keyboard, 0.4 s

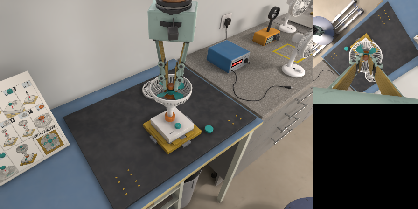R 39 445 570, 0 100 0, -98 0 19, 22. Camera 689, -1 69 72, 100 2 0

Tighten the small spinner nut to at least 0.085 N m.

> e35 x6
